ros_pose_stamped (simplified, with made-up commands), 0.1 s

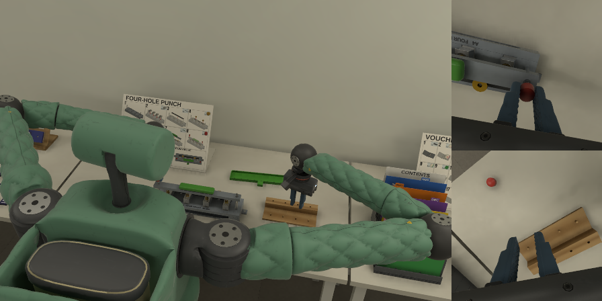R 600 -399 173, -1 0 -100, 34 94 0, 22. L 666 152 137, 0 0 -100, 0 100 0, 19. Base. Camera -670 -395 1296, 79 16 -59, 21 -98 2
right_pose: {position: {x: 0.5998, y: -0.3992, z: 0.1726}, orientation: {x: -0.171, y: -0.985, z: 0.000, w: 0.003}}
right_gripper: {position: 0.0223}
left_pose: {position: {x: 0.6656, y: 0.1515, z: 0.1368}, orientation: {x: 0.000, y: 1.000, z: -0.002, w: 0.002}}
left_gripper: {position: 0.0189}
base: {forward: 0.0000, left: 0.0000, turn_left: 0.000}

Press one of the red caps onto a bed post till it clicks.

right_pose: {position: {x: 0.5996, y: -0.3991, z: 0.1729}, orientation: {x: -0.171, y: -0.985, z: 0.000, w: 0.002}}
left_pose: {position: {x: 0.6657, y: 0.1515, z: 0.1370}, orientation: {x: 0.000, y: 1.000, z: -0.001, w: 0.001}}
left_gripper: {position: 0.0000}
